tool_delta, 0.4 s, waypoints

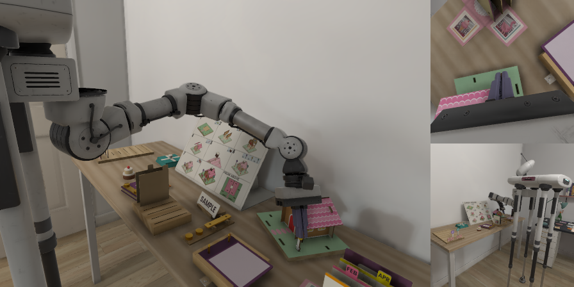R 244 410 579, 10 91 -40, -97 0 -24, 2. Base. Camera 1301, 1 29 96, 100 -4 0

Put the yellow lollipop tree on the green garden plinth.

R497500506500500500498 B500500500
